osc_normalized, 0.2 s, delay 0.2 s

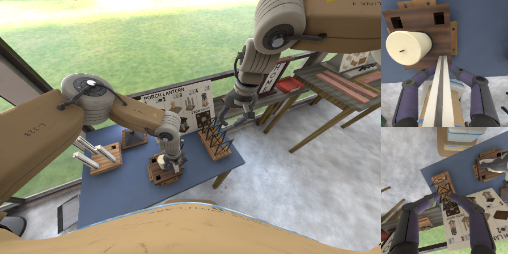R 383 -141 345, 0 0 -100, 0 100 0, 19, tips 0 -18 146, 0 18 146. L 308 76 96, 0 1 -100, 37 -93 -1, 24, tips 0 19 145, 0 -22 146. Base. Camera 87 1 711, 60 2 -80, 3 -100 0

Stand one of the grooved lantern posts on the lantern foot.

[0.003, 0.001, -0.001, 0.000, 0.000, 0.000, 0.69, 0.000, 0.000, 0.000, 0.000, 0.000, 0.000, 0.003, -0.001, 0.037, 0.000, 0.000, 0.000, 0.45, 0.000, 0.000, 0.000, 0.000, 0.009, -0.001, 0.000, 0.000, 0.000]
